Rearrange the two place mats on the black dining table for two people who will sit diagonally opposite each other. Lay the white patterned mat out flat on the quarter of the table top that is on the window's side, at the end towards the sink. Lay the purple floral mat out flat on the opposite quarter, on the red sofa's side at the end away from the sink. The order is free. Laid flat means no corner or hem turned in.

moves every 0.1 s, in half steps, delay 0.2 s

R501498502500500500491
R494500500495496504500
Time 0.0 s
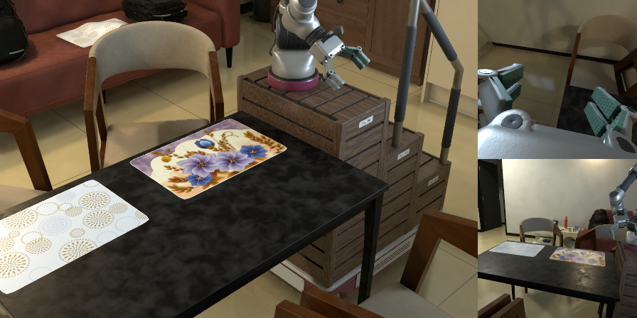C532 R581705698566560456432524431112

R482502494491490511500
R467504489483480520500
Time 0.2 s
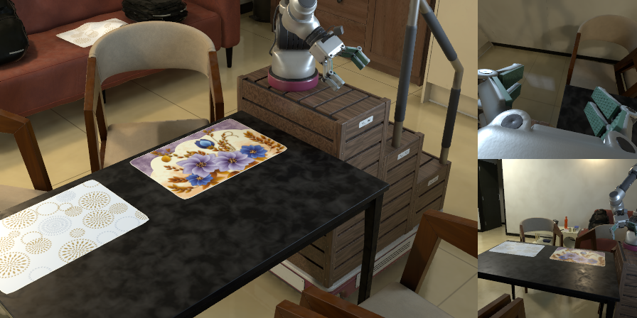C532 R580705697566560456433523430112

R455508483476472528500
R439514478470464536500
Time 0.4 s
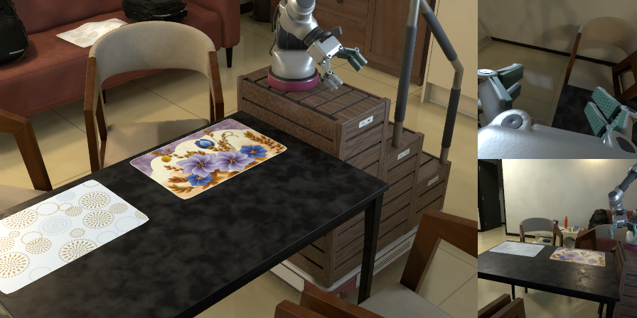C532 R578705697566561456435517426111

R426518471464456544500
R416520469459448548500
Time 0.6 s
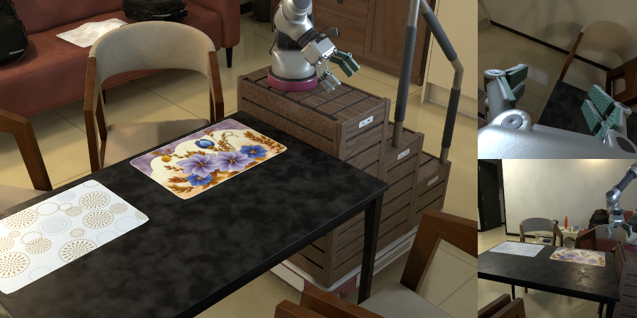C532 R572707694564564458443503418103

R410522468460444549500
R409522467462442551500
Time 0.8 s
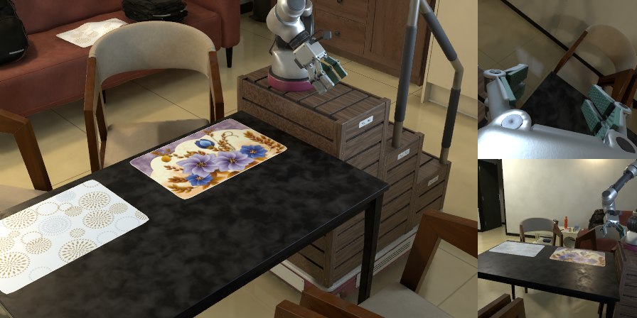C532 R564709691560569459460483410103

R409522467463442549500
R408522465465442551500
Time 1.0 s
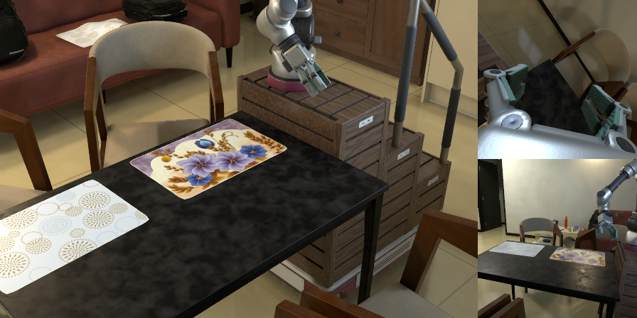C532 R554711688556573462484464408103

R407522464466440550500
R407522464469438550500
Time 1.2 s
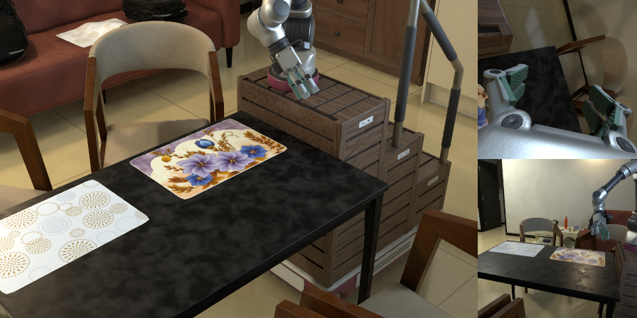C532 R544714684551578463511452413103

R405524465472438550500
R405524465472436550500
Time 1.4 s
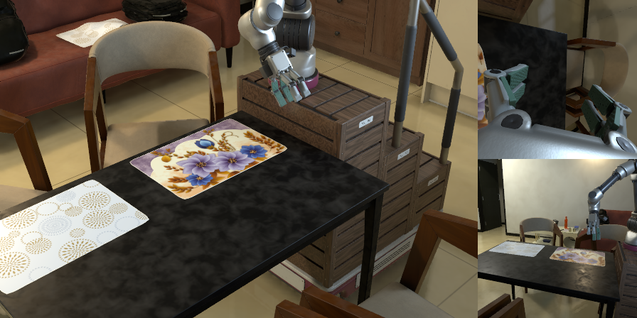C532 R534717680545582464539446425103

R405524465474434550500
R402524465479434549500
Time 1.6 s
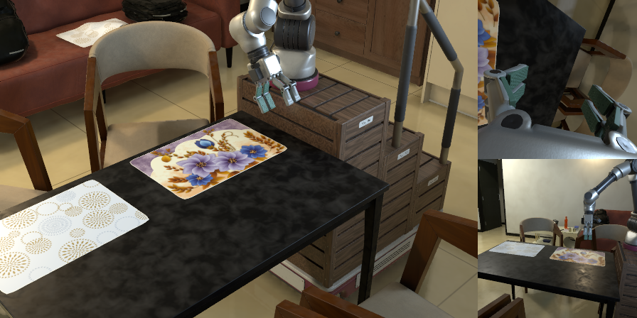C532 R524719676538586465564448443103

R402524462482434550500
R401524463483432548500
